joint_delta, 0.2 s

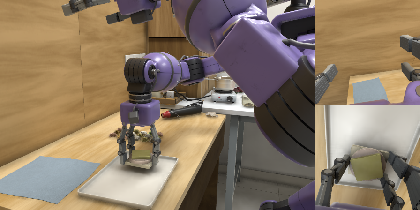R joints 110 16 -66 81 -108 98 -4, 524 214 41, 0 -1 -100, 100 0 0, 75. L joints 26 82 48 133 58 -64 -131, 596 341 434, 97 -8 -22, -6 -99 13, 128. Torso joints 285. Camera 215 876 364, 35 -91 -23, -93 -37 0

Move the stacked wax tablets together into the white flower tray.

R488496491494489484497492 L499498501500501501498500
